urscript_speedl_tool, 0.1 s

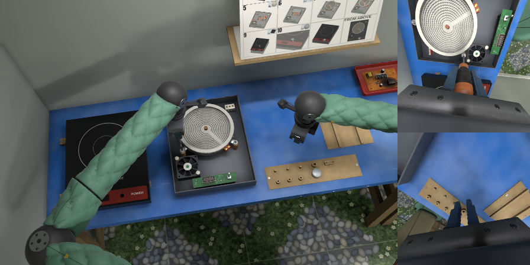R 276 1297 647, 0 100 0, 45 0 89, 14. L -122 1214 639, 0 100 0, 4 0 -100, 29. Base. Camera 1415, -4 89 46, 100 5 0

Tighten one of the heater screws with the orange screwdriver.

speedl(in_tool([0.000, 0.000, 0.000, 0.00, 0.00, 0.00]), a=5) # right
rq_move(223) # right
speedl(in_tool([0.000, 0.000, 0.000, -0.01, 0.00, 2.08]), a=5) # left
rq_move(255) # left
set_base([0.000, 0.000, 0.00])
